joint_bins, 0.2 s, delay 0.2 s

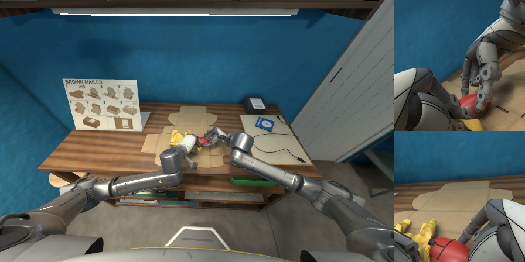R joints 29 39 -56 113 18 -42 91, 590 -19 849, -1 71 -70, 100 2 1, 26, tips 14 25 133, 15 85 136, 7 48 68, -11 47 60. L joints 26 35 -66 120 -17 -63 75, 546 24 850, 36 -23 -90, -88 24 -41, 0, tips 18 -45 134, 27 -55 136, 6 -52 136, -11 -46 129. Torso joints 732. Base. Head 3 47. Camera 132 4 1430, 68 3 -74, 5 -100 0

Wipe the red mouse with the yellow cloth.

128 128 128 128 128 128 128 26 128 128 128 128 128 128 128 128 128 128 128 128 127 132 130 128 130 132 128 0 127 137 134 130 123 131 128 125 130 128 126 129 128 128 128 128 128 128
